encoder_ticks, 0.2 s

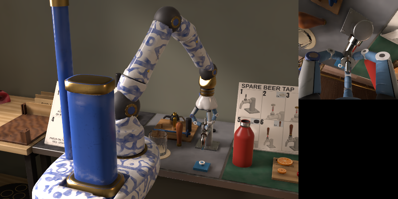R joints 38 27 8 115 -6 39 65, 413 -214 123, 0 0 -100, -3 -100 0, 28, tips 0 -23 131, 18 11 132, -19 10 132. Torso joints 580. Base. Camera -1066 -548 786, 87 35 -34, 37 -93 -1
2477,2350,2137,3354,1985,2495,2790,28,0,-23,131,18,11,132,-19,10,132,580,0,0,2048

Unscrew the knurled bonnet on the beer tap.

2533,2351,2205,3356,1935,2500,2525,14,0,-20,130,11,6,128,-11,7,127,580,0,0,2048
